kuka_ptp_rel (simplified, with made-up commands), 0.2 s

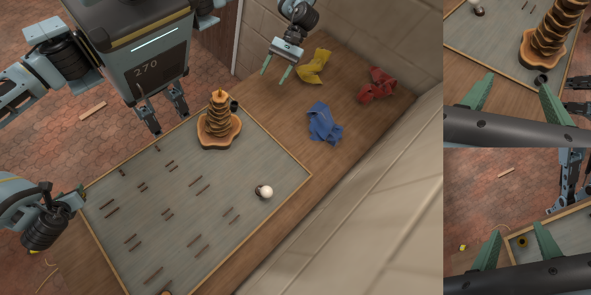R joints 124 77 -124 94 -68 111 -153, 287 -496 82, -67 14 -73, 20 98 0, 50. L joints 125 83 -103 117 -54 60 -48, 417 291 204, 19 -68 -71, -96 -27 0, 70. Torso joints 474. Base. Camera 706 -228 794, -29 29 -91, 64 76 4

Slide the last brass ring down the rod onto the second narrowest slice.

R: PTP_REL {A1 -1.31, A2 -0.53, A3 -0.22, A4 -0.40, A5 -0.47, A6 -1.28, A7 -0.90}
R: GRIP(28.3)
L: PTP_REL {A1 -0.01, A2 -0.05, A3 -0.01, A4 -0.05, A5 0.01, A6 -0.01, A7 -0.01}
